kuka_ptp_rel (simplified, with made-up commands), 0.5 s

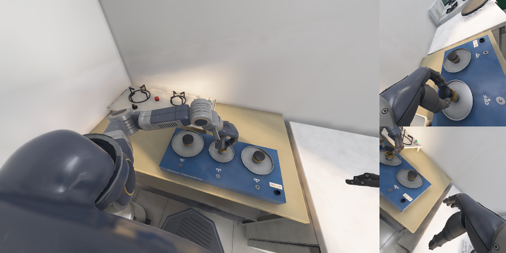R joints 86 57 -47 119 77 -103 -6, 368 -350 225, 0 0 -100, 94 34 0, 96, tips 15 -12 123, 21 106 124, 4 106 125, -13 107 122, -28 104 102. L joints 43 66 -82 114 57 -69 19, 436 40 135, 3 -2 -100, -67 74 -3, 31, tips 14 -23 124, 24 -68 125, 6 -69 125, -10 -43 56, -22 -42 51. Torso joints 634. Base. Head 28 50. Camera 101 35 610, 57 30 -77, 47 -88 0

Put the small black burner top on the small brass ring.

L: PTP_REL {A1 1.41, A2 -3.15, A3 -3.34, A4 -0.76, A5 -3.34, A6 2.40, A7 -1.30}
L: GRIP(16.2)
